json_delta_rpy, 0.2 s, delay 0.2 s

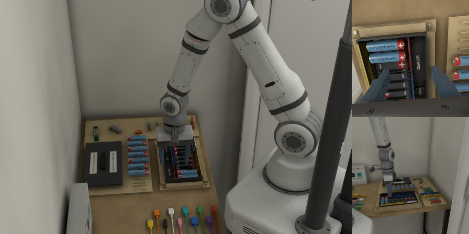R 425 78 55, 0 0 -100, 73 69 0, 68. Base. Camera -361 1096 1102, 50 -65 -56, -79 -61 0

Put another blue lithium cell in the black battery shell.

{"arm": {"position": {"x": 40.4, "y": 10.7, "z": -2.5}, "grip": 0.61}}
